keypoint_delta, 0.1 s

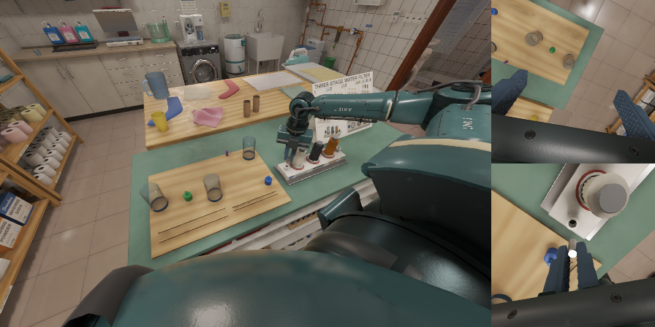R 165 439 462, -1 100 -1, 96 0 -28, 10. L -242 -5 222, 0 100 0, -82 0 -57, 110. Base. Head -34 46. Camera 564, 0 72 70, 100 0 0

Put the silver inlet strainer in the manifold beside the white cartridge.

R505511513511500498489500502 L500500500 E501499
